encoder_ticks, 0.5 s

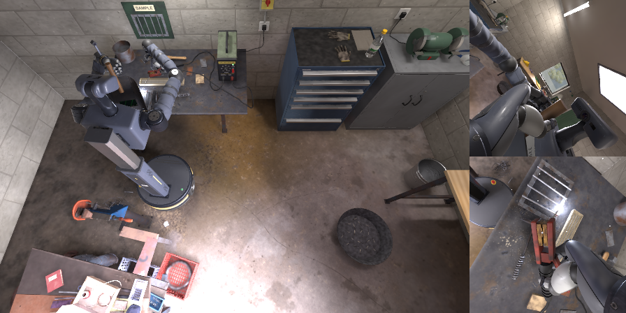R joints 92 10 -82 62 86 -101 -37, 590 -83 1023, -2 -64 -76, 3 76 -64, 23, tips 15 27 125, 21 65 126, 4 64 125, -13 59 121, -28 61 109. L joints 53 25 -21 115 145 -68 64, 293 58 1324, -93 -29 24, -30 95 0, 21, tips 15 -28 124, 21 -65 125, 4 -65 125, -13 -65 121, -28 -61 108. Torso joints 680. Base. Camera -596 -772 2280, 41 6 -91, 12 -99 -1
3098,2165,1112,2749,3028,902,1628,23,15,27,125,21,65,126,4,64,125,-13,59,121,-28,61,109,2649,2331,1804,3360,3701,1273,2777,21,15,-28,124,21,-65,125,4,-65,125,-13,-65,121,-28,-61,108,680,0,0,2048

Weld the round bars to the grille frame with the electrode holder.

3098,2163,1112,2752,3027,905,1630,8,13,49,118,21,52,122,4,57,122,-12,56,120,-27,59,109,2649,2332,1804,3363,3702,1277,2779,6,19,-65,108,20,-44,117,4,-55,122,-12,-60,120,-27,-60,109,680,0,0,2048
